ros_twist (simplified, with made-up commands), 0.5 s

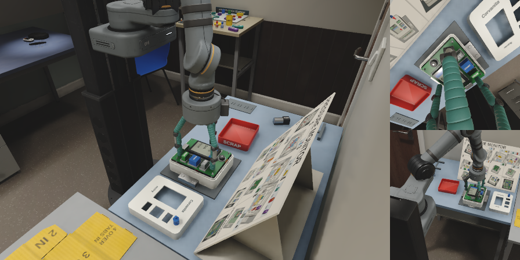R 494 -214 58, 0 -1 -100, -1 -100 1, 112. Base. Camera 796 -723 588, -43 68 -60, 85 53 -1

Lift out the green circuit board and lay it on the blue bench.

twist: {linear: {x: -0.001, y: 0.001, z: -0.001}, angular: {x: 0.00, y: 0.00, z: 0.00}}
gripper: {position: 0.083}
cmd_vel: {linear: {x: 0.000, y: 0.000}, angular: {z: 0.000}}
